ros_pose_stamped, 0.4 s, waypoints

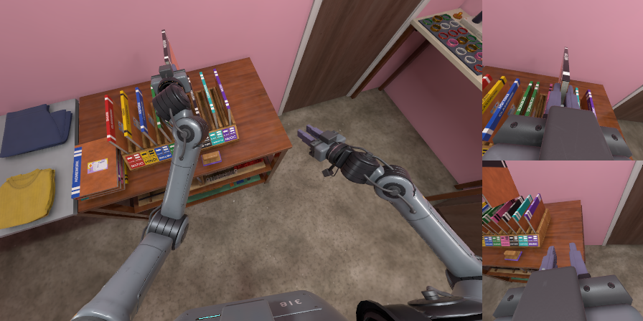R 496 -274 257, 84 33 -43, 37 -93 0, 28. L 712 148 373, 93 14 -33, 15 -99 1, 12. Base. Camera 215 -8 789, 36 -5 -93, -14 -99 0
right_pose: {position: {x: 0.4965, y: -0.2742, z: 0.2566}, orientation: {x: -0.831, y: -0.159, z: -0.524, w: 0.098}}
right_gripper: {position: 0.0277}
left_pose: {position: {x: 0.7120, y: 0.1476, z: 0.3730}, orientation: {x: -0.814, y: -0.066, z: -0.575, w: 0.041}}
left_gripper: {position: 0.0116}
base: {forward: 0.0000, left: 0.0000, turn_left: 0.000}

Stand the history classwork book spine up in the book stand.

right_pose: {position: {x: 0.4963, y: -0.2737, z: 0.2565}, orientation: {x: -0.831, y: -0.159, z: -0.524, w: 0.098}}
left_pose: {position: {x: 0.7044, y: 0.1438, z: 0.2563}, orientation: {x: -0.797, y: -0.070, z: -0.598, w: 0.053}}
left_gripper: {position: 0.0000}
base: {forward: 0.0000, left: 0.0003, turn_left: 0.000}
